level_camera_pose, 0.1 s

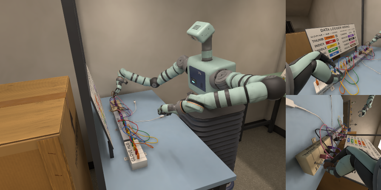R -265 610 1430, -61 76 -21, 29 -3 -96, 3, tips 13 27 104, 13 48 106, 5 38 53. L 83 478 842, -18 77 61, 98 21 3, 16, tips 13 -19 105, 13 -60 105, 5 -36 62. Base. Camera 1535, -2 40 92, 100 5 0
R434653608439576479529497404003t500500500i500500500m500500500 L521619460482577561598521503016t500500500i500500500m500500500 B500500500

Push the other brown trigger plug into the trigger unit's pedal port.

R434654608439576477529495405000t503522491i505477489 L521619461482577561598520503016t500501500i501500500
